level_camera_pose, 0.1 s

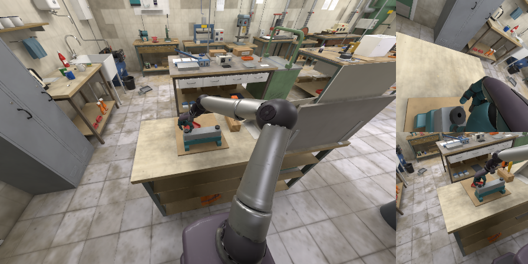R -75 551 594, 2 100 0, -92 2 39, 25, tips 15 19 125, 15 74 125, 6 44 74, -10 40 66, -21 39 60. Base. Camera 709, 0 69 72, 100 0 0
R481638399502600500408502539025t500500500i500500500m500500500r500500500l500500500 B500500500

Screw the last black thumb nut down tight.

R482638399500600501403500475025m501501499r500500499
